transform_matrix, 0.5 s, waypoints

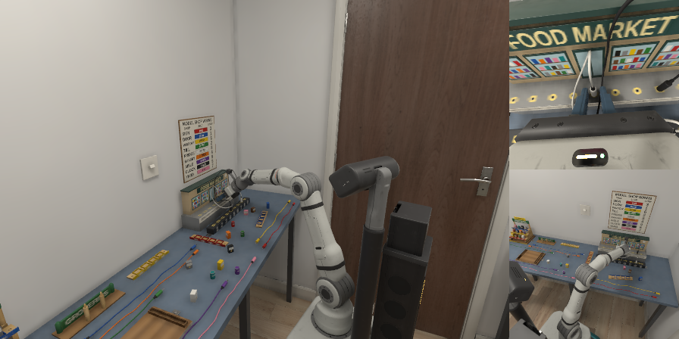R 747 -78 92, 75 21 -63, 26 -97 -1, 22. Base. Camera -205 836 622, 59 -76 -27, -79 -61 -1
matrix: 0.610 0.259 0.749 0.747 0.155 -0.966 0.208 -0.078 0.777 -0.011 -0.629 0.092; gripper: 0.022
base: 0.000 0.000 0.000

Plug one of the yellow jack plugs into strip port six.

matrix: 0.630 0.242 0.738 0.722 0.131 -0.970 0.206 -0.085 0.765 -0.033 -0.643 0.115
